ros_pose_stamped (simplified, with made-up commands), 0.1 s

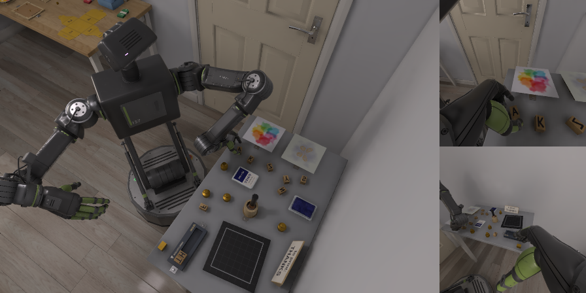R 403 -255 294, -32 51 -80, 85 53 0, 96, tips 15 -12 123, 21 106 124, 4 106 125, -13 107 122, -28 104 102. L 318 314 49, 33 50 -80, 84 -54 1, 28, tips 15 -17 124, 15 -76 126, 7 -44 74, -10 -41 66, -22 -40 59. Base. Camera 895 -55 1113, -49 23 -84, 44 90 0
right_pose: {position: {x: 0.4032, y: -0.2551, z: 0.2939}, orientation: {x: -0.457, y: -0.831, z: -0.154, w: 0.277}}
right_gripper: {position: 0.0960}
right_thumb: {thumb_x: 0.0149, thumb_y: -0.0121, thumb_z: 0.1231}
right_index: {index_x: 0.0211, index_y: 0.1057, index_z: 0.1242}
right_middle: {middle_x: 0.0040, middle_y: 0.1063, middle_z: 0.1253}
right_ring: {ring_x: -0.0125, ring_y: 0.1067, ring_z: 0.1216}
right_little: {little_x: -0.0281, little_y: 0.1044, little_z: 0.1022}
left_pose: {position: {x: 0.3183, y: 0.3136, z: 0.0489}, orientation: {x: -0.831, y: -0.457, z: -0.281, w: 0.149}}
left_gripper: {position: 0.0281}
left_thumb: {thumb_x: 0.0150, thumb_y: -0.0168, thumb_z: 0.1243}
left_index: {index_x: 0.0148, index_y: -0.0761, index_z: 0.1257}
left_middle: {middle_x: 0.0066, middle_y: -0.0439, middle_z: 0.0741}
left_ring: {ring_x: -0.0102, ring_y: -0.0407, ring_z: 0.0657}
left_little: {little_x: -0.0216, little_y: -0.0396, little_z: 0.0590}
base: {forward: 0.0000, left: 0.0000, turn_left: 0.000}

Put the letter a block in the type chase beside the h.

right_pose: {position: {x: 0.4033, y: -0.2551, z: 0.2939}, orientation: {x: -0.458, y: -0.831, z: -0.154, w: 0.277}}
right_thumb: {thumb_x: 0.0149, thumb_y: -0.0120, thumb_z: 0.1231}
left_pose: {position: {x: 0.3153, y: 0.3139, z: 0.0342}, orientation: {x: -0.833, y: -0.453, z: -0.282, w: 0.149}}
left_gripper: {position: 0.0227}
left_thumb: {thumb_x: 0.0150, thumb_y: -0.0208, thumb_z: 0.1243}
left_index: {index_x: 0.0148, index_y: -0.0701, index_z: 0.1257}
left_middle: {middle_x: 0.0066, middle_y: -0.0439, middle_z: 0.0742}
left_ring: {ring_x: -0.0102, ring_y: -0.0408, ring_z: 0.0656}
left_little: {little_x: -0.0214, little_y: -0.0396, little_z: 0.0590}
